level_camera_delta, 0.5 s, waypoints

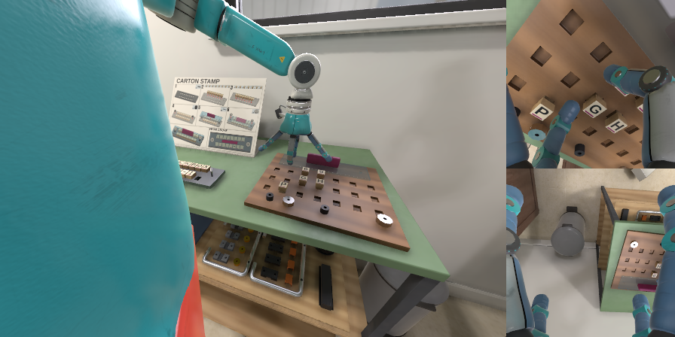R 377 -121 4, 0 100 0, -50 0 87, 126, tips 0 -73 123, 72 0 123, 0 72 123, -72 0 123. L 113 216 438, 0 100 0, 37 0 93, 34, tips 0 24 124, 95 0 109, 0 -24 123, -96 0 109. Base. Head 60 30. Camera 288, 0 50 87, 100 0 0

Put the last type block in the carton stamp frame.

R500500499500500500500 L545518502500501500499t500500500i502500498m500500500r501500501 B500500500 E499500
